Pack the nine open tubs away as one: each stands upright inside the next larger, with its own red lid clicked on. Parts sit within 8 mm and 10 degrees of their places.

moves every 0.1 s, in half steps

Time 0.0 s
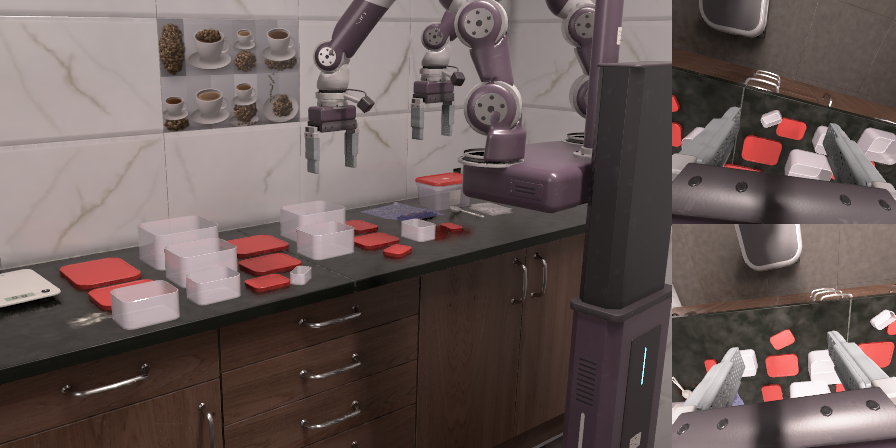C515 R561561682501600500425500434094e617465672 L502571627501600500424500435094e548464613

R504498501 L504498499
R502504499 L503504501
R502518499e500518500 L503518501e500518500
R502534499e500536500 L503534501e502536499
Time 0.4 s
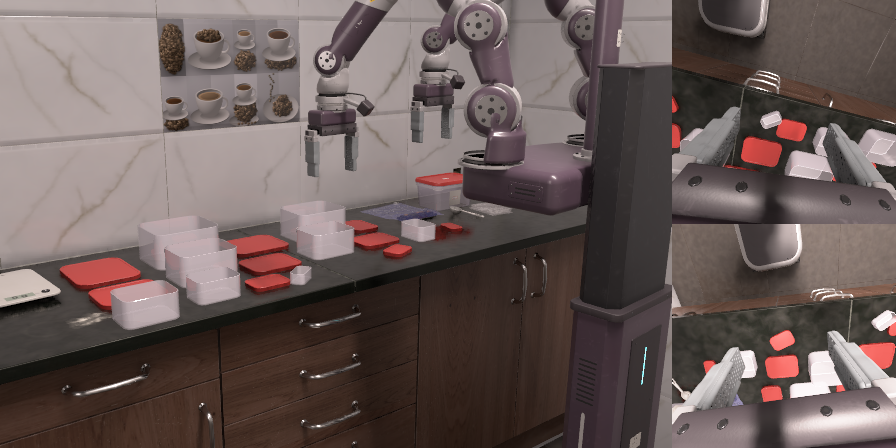C515 R561564682501600500425500434094e617466672 L502574627501600500424500435094e547465613

R504546501e500546500 L504546499e500546500
R504548501e498546501 L502546499e496544501
R504546501e498544501 L504544499e498544501
R502534499e504540499 L504532501e506540498
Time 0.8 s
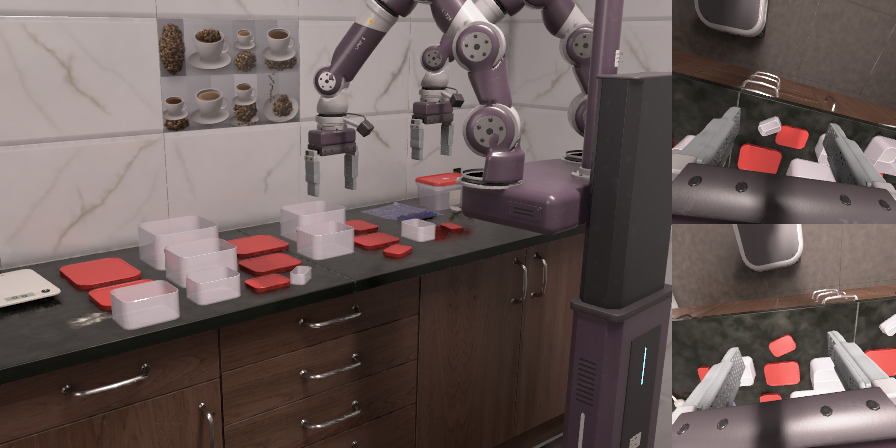C515 R561574682501600500425500434094e617476672 L502584627501600500424501435094e547475614

Re506526498 L504514501e508524497
hold
R504498501
hold
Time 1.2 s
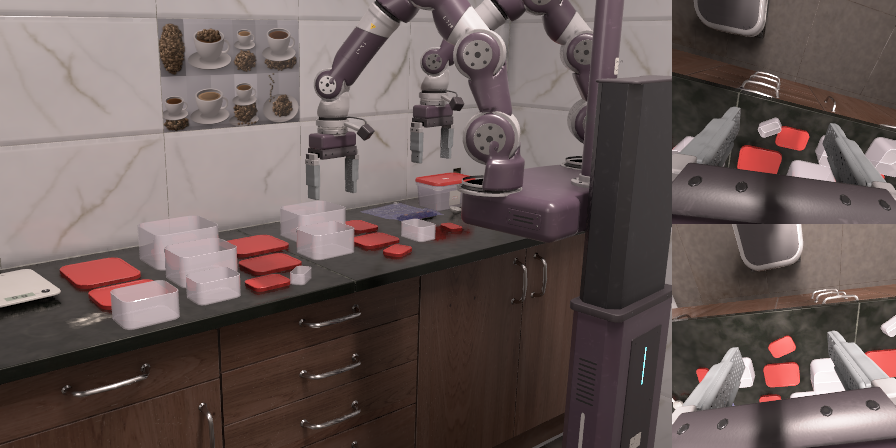C515 R561575682501600500425500434094e617479672 L502585627501600500424500435094e548478613

hold
R508508516
R515520535501502502500
R520532557503504503500
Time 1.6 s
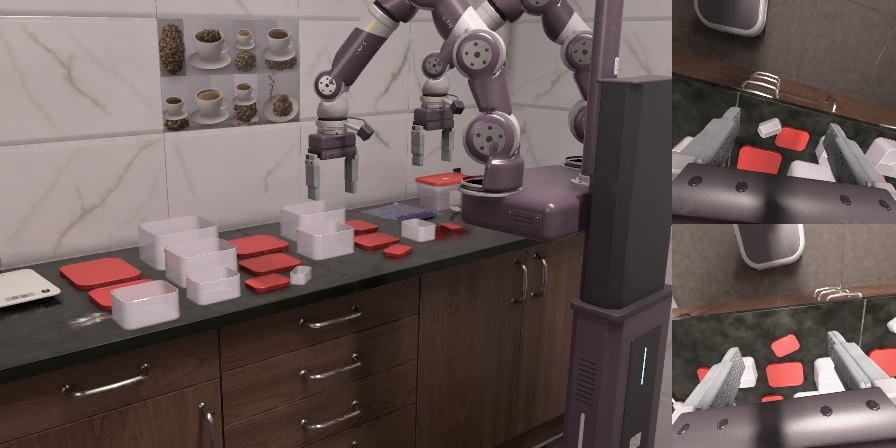C515 R563578687500600500424500435094e617479674 L502585627501600500424501435094e548478613

R525540572503504503461
R530548585505506502500
R533554592506506504500
R532554597506506504500
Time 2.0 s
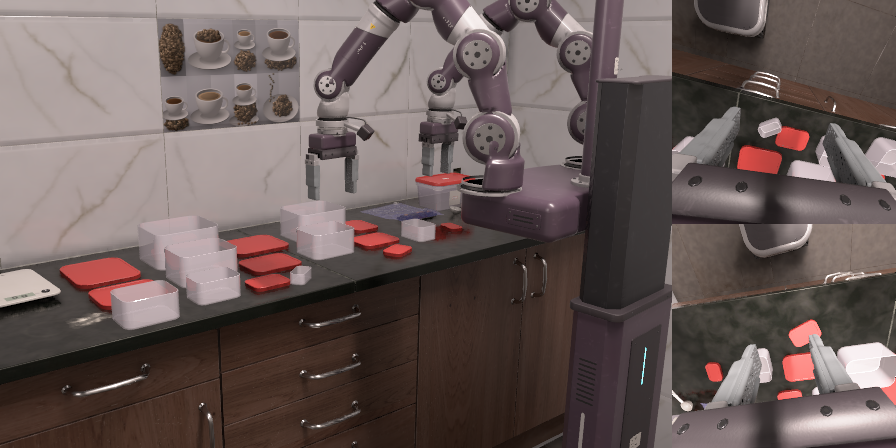C515 R568589705498600502422500438055e615482681 L502585627501600500424501435094e548478613

R533554599506506504500
R532554597508506504500
R532556597508506504500
R532554597508506504500
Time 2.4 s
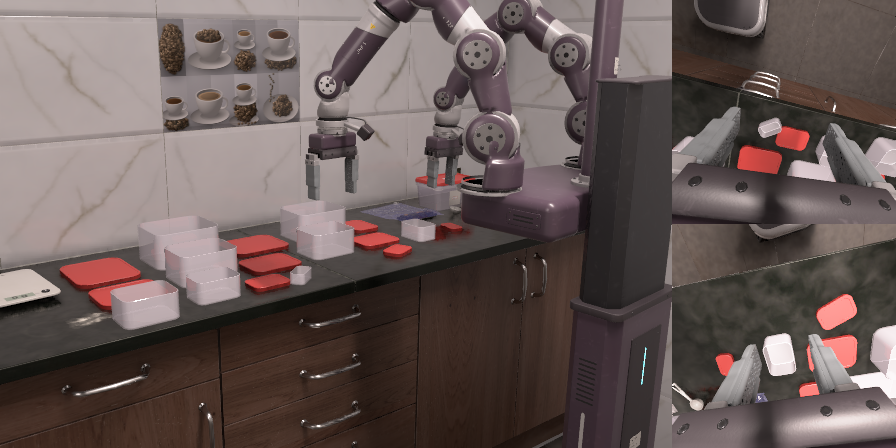C515 R574601725495600505419499441055e613489694 L502585627501600500424500435094e548478613

R532556597505506502500
R532556597505506502500
R533556599508506504500
R532556597508506504500
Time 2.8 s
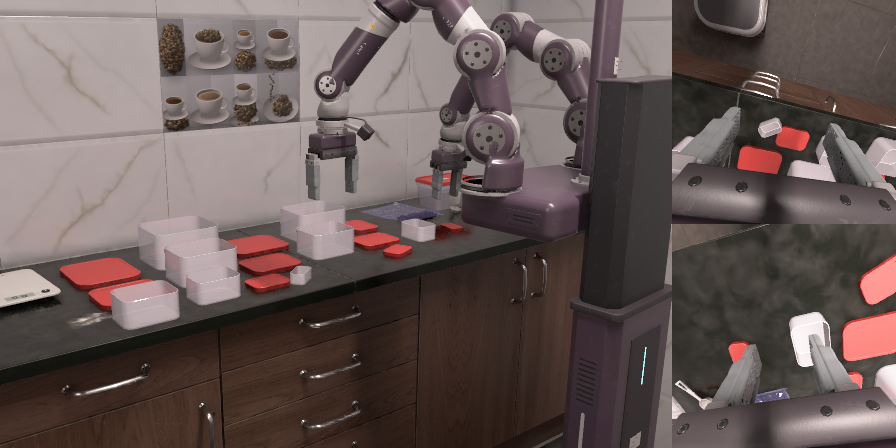C515 R580613746494599508417499445055e612499708 L502585627501600500424500435094e548478613

R532556597508506504500
R530556596508506504500
R531558593507506502500
R527554584507506502500
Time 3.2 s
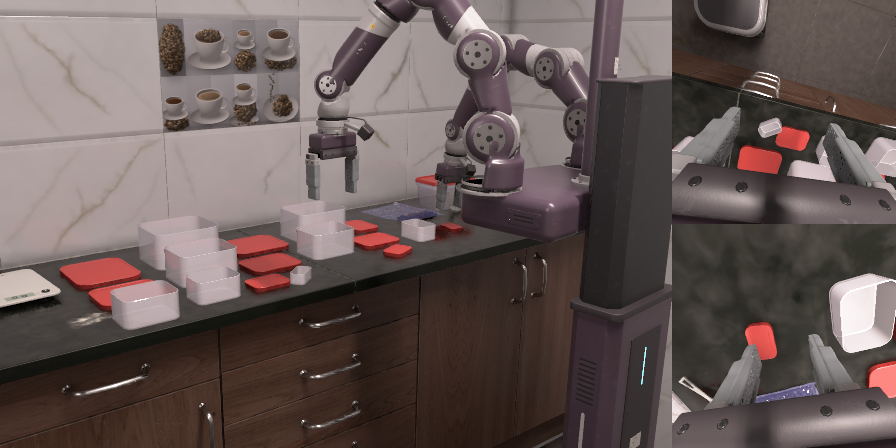C515 R586625765492599512414500448055e614512721 L502585627501600500424500435094e548478613

R523550572
R519540553505504502500
R513532536
R507518519
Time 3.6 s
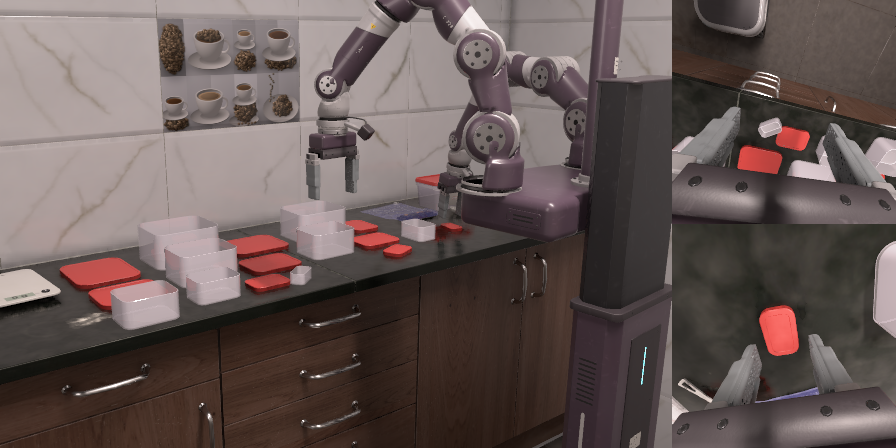C515 R589634776492599514413499450055e616522729 L502585627501600500424500435094e548478613

hold
hold
hold
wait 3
R501496497
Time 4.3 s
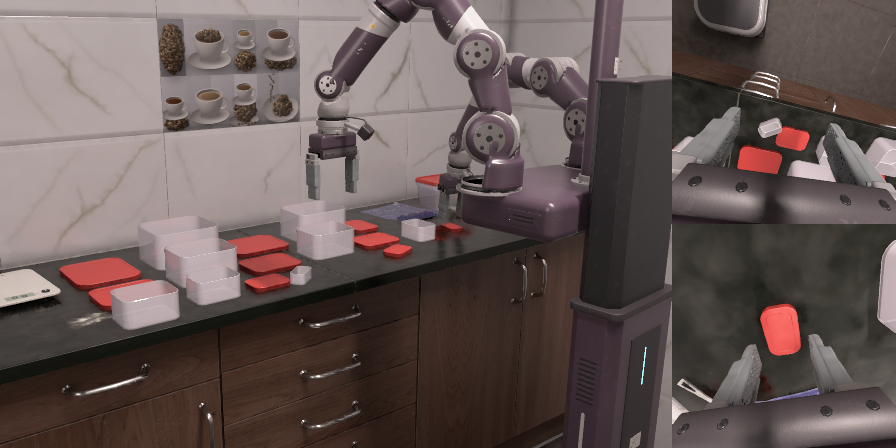C515 R589634776491599514413500450055e616523729 L502585627501600499424500435094e548478613

hold
hold
hold
R504514499
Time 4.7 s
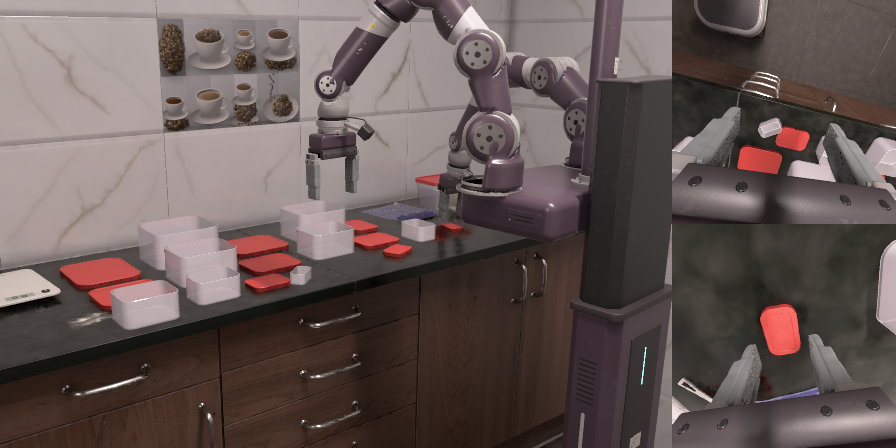C515 R589634776491599514413500450055e616523729 L502585627501600500424500435094e548478613

R504528501503502501500
R502534499
R502530499
R502520499500500500500
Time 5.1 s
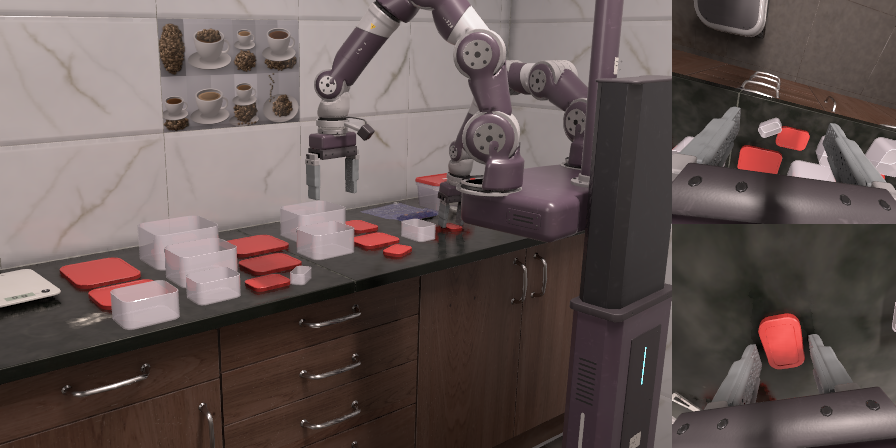C515 R590641776491598515413500451055e616528730 L502585627501600500424500435094e548478613

R502512499
hold
hold
R501498497500500500477
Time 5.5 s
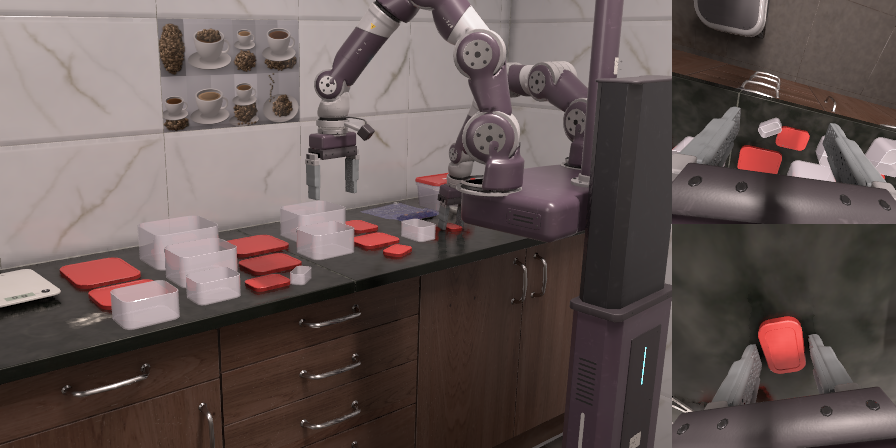C515 R589642776491598515413500451053e615530731 L502585627501600500424500435094e548478613

hold
hold
hold
R502494499
R499480498500504500500
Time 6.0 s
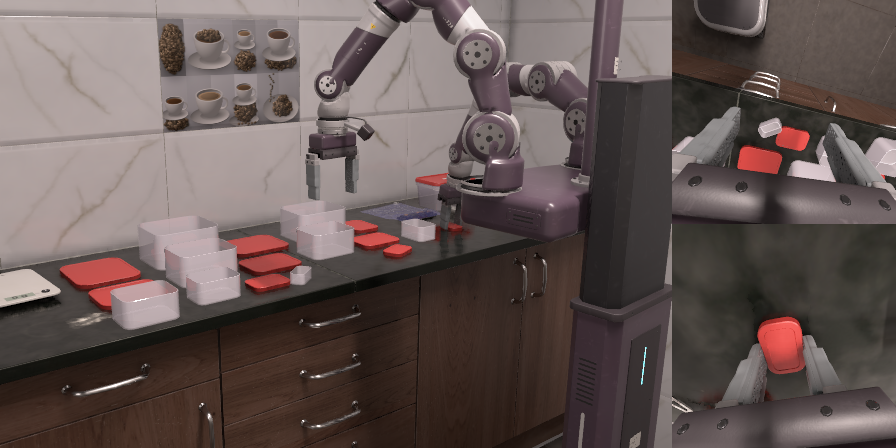C515 R590642776492599515413500451042e615529731 L502585627501600499424500435094e548478613

R499466496500508500500
R495458491500514500500
R493456487500522500500
R490458482500530500500
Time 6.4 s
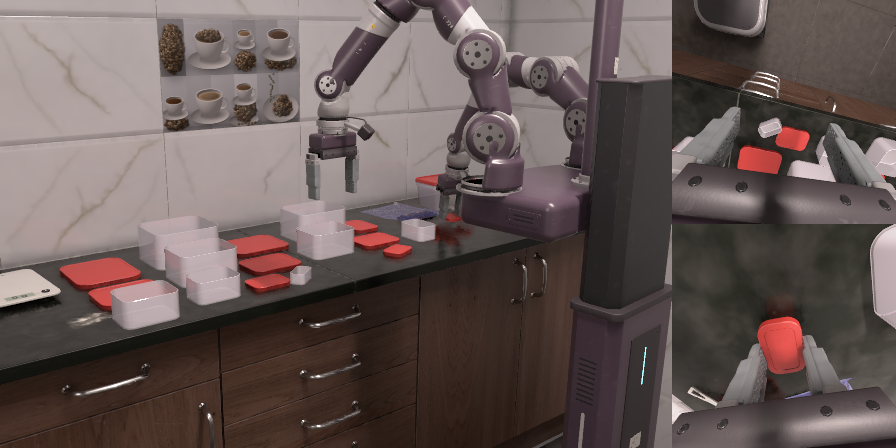C515 R588633774493598516407500463042e615523728 L502585627501600499424500435094e548478613

R487462481500534500500
R487470481500536500500
R484476480500538500500
R486480479498538501500
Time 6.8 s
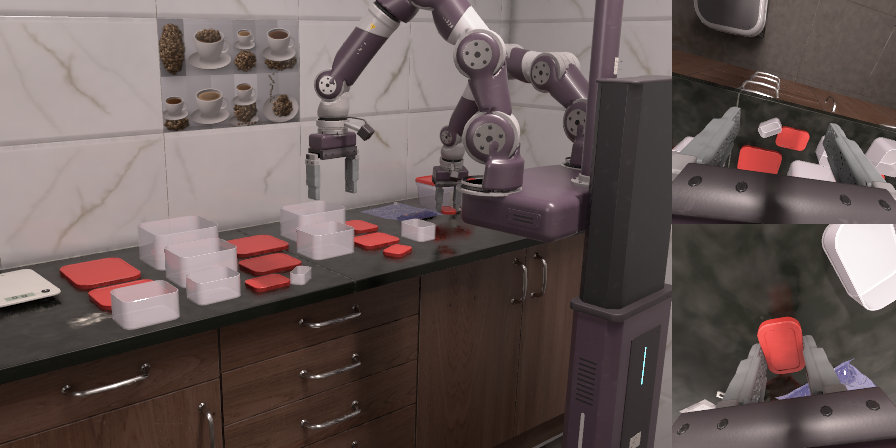C515 R585627770498598518401500489042e612518724 L502585627501600499424500435094e548478613

R486480479498538501500
R488482479500538500500
R486482479500538500500
R486482479500538500500
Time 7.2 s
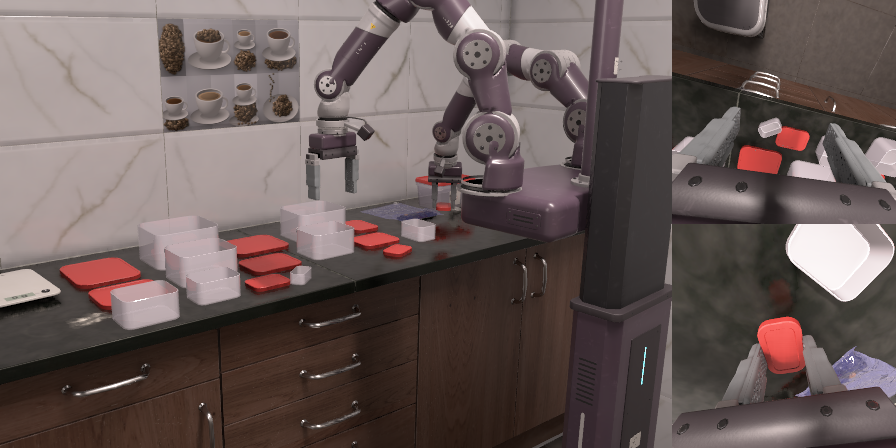C515 R582624766503598517402500517042e610515720 L502585627501600499424500435094e548478613

R486482479500536500500
R487484481500534500500
R488486485500530500500
R493488487498522501500
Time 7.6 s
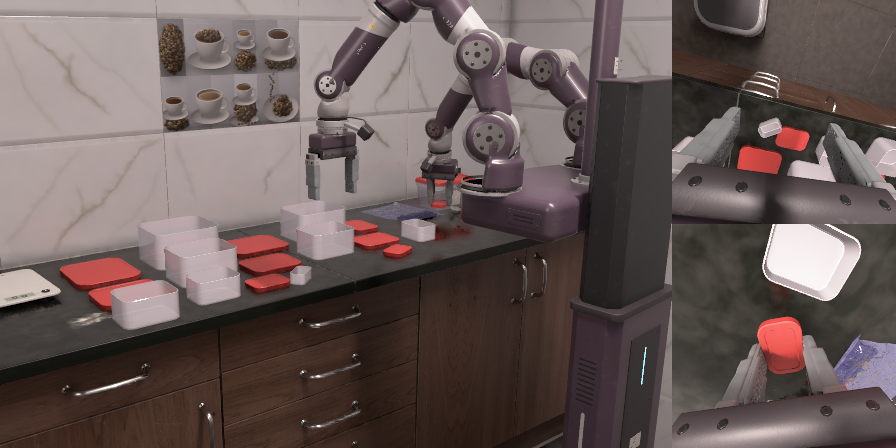C515 R579621763507598516408500538042e607514717 L502585627501600500424500435094e548478613

R495490491499516503500
R498494494
R501498497
hold
hold
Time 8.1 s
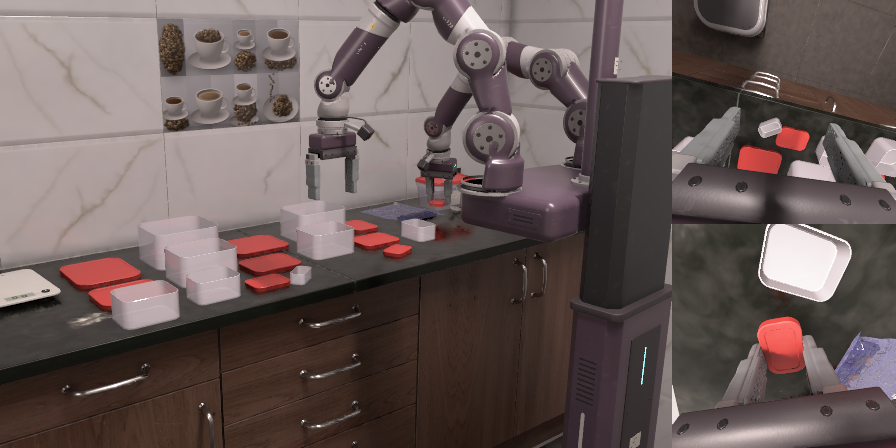C515 R578620762507599515410500544042e607513717 L502585627501600500424500435094e548478613

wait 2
B500499504
B501498512
B502496521
B503494530
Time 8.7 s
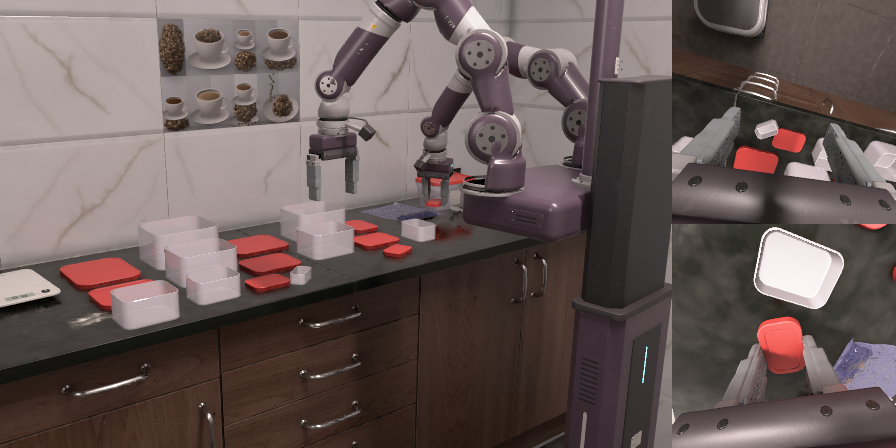C515 R574620761507599516409500542042e604513717 L502585624501600500426500432094e549478612

B504492539
B505490547
B506489554
B507488561
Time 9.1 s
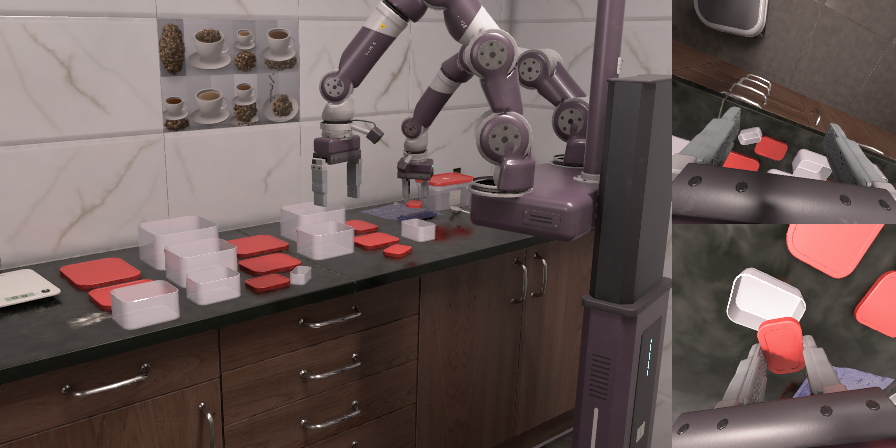C515 R558620757505599516404500529042e593513717 L505585612501600500436500423094e553478606

B508487567
B508486572
B508485576
B509484579
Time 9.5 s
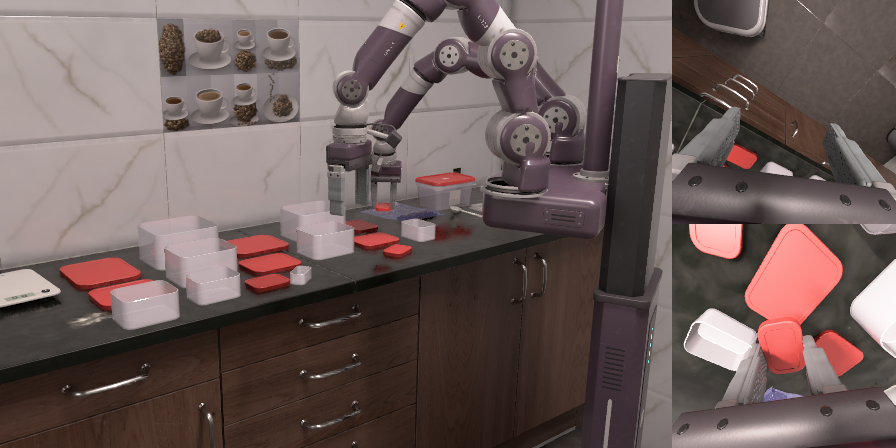C515 R534620747501599517400500509042e577513715 L511585594501600500453500412094e560478598

B510484583
B510484585
B509484585
B509483584
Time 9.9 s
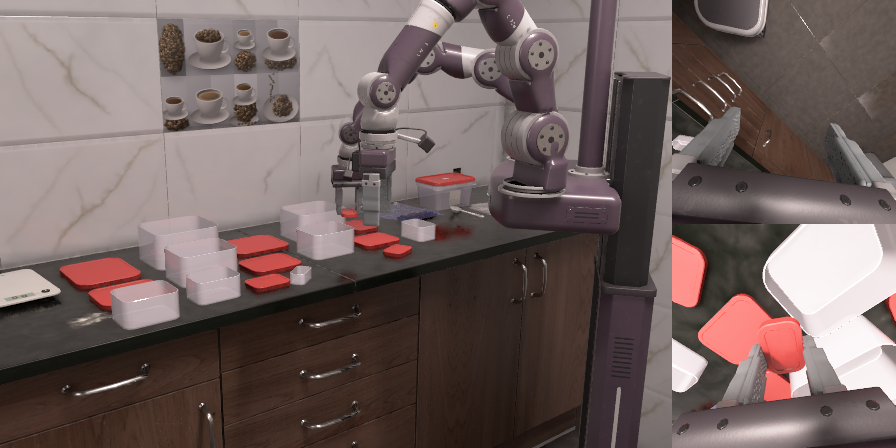C515 R509620729497599517401500484042e558513708 L524585575501600500476500403094e570478590

B509483584
B509484581
B509485578
B509486573
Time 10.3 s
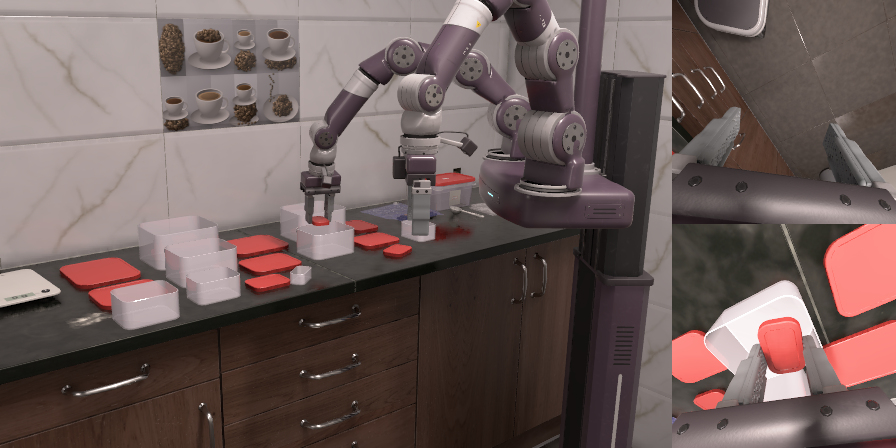C515 R490620705493599516408500461042e542513697 L541585560501600500500500400094e582478585

B508487568
B507488562
B506489555
B505490548
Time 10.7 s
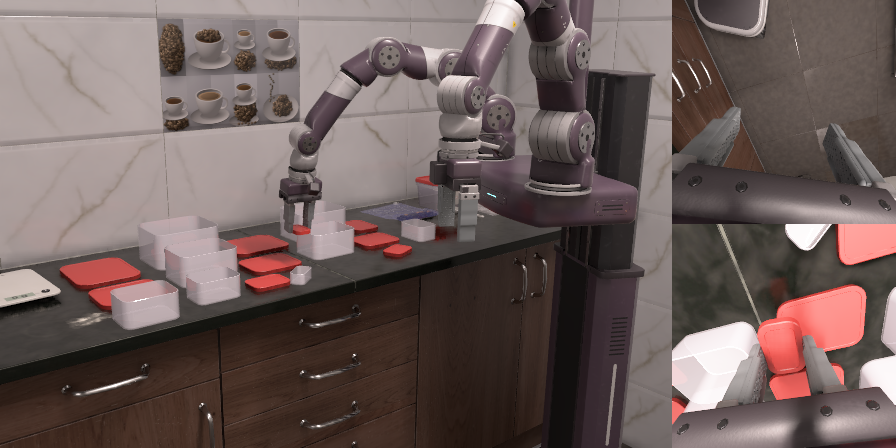C515 R478620684491599514417500445042e532513686 L556585551501600501518501402094e592478584

B504492540
B503494532
B502496524
B501497514
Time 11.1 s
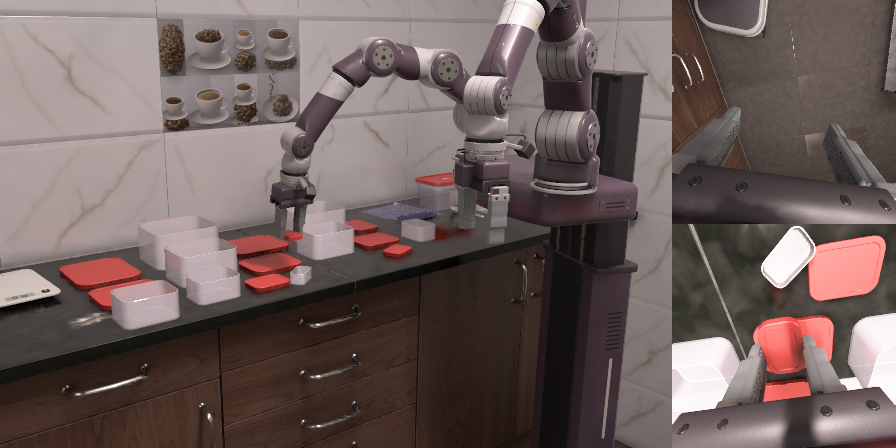C515 R475620674489599513422500437042e527513680 L564585547501600501527500404094e597478584

hold
hold
hold
hold
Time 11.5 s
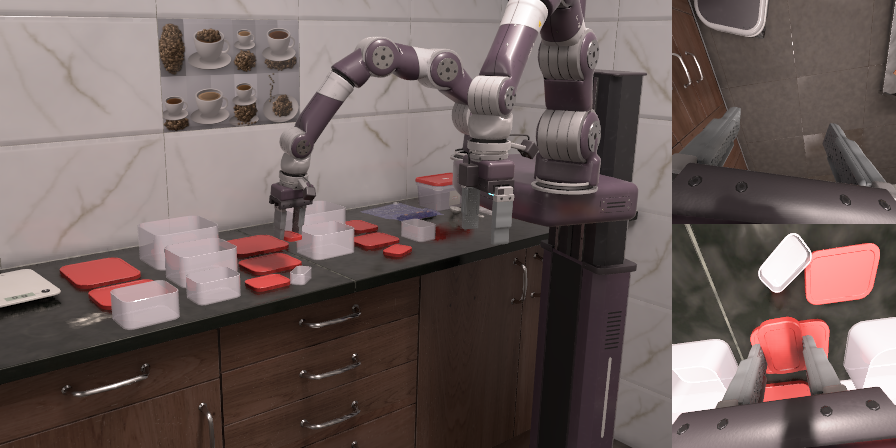C515 R474620672489599513423500436042e527513679 L566585547501600501529500404094e598478584

hold
R504492499500506500500
R507488495500512500500
R507490491500520500500
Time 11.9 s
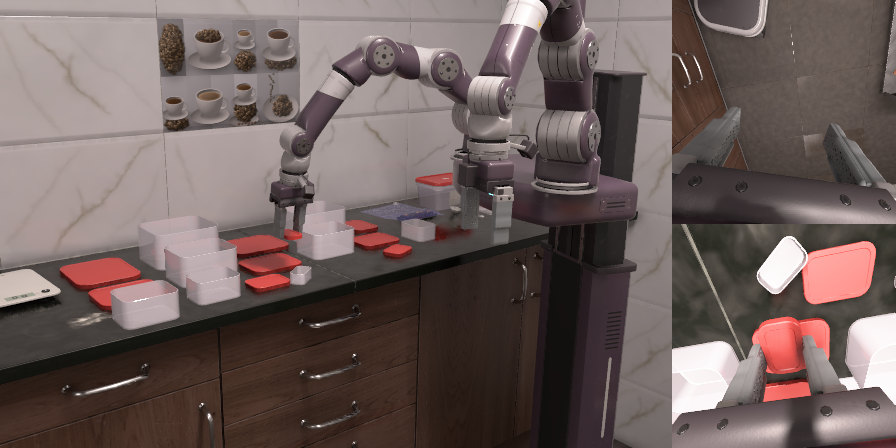C515 R475619671490599514419500441042e527513679 L566585547501600501529500404094e597478584

R510496486500526500500
R511500483500532500500
R513504483500534500500
R512508481500536500500
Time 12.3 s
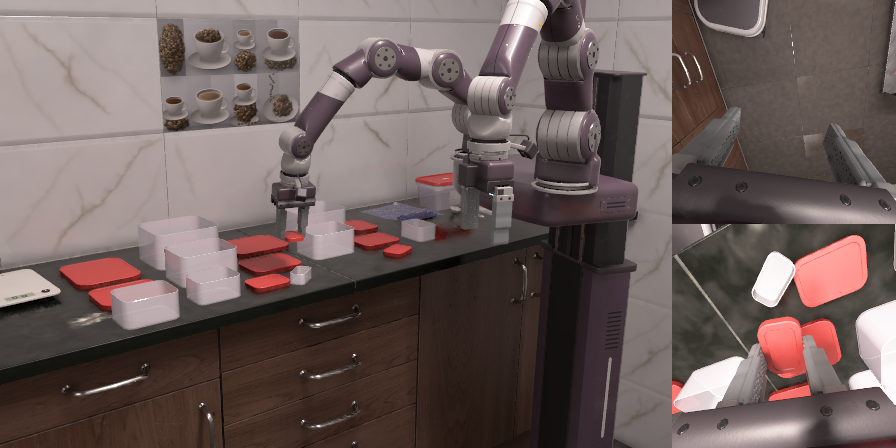C515 R477619667493598516408500462042e527514676 L566585547501600501529500404094e597478584

R512510481500538500500
R514510480500536500500
R514510480498536501500
R514512480498536501500
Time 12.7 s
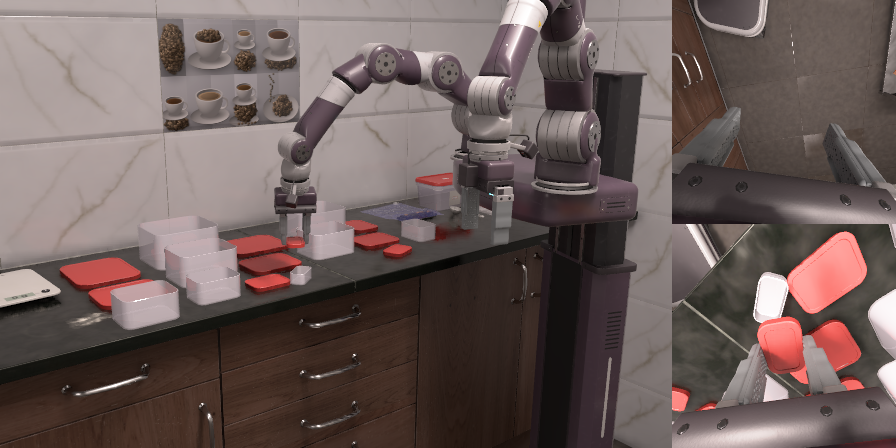C515 R479622663498599517401500488042e527517673 L566585547501600501529500404094e597478584

R512514481499536498500
R512514481500536500500
R512516481500536500500
R511516483498532501500
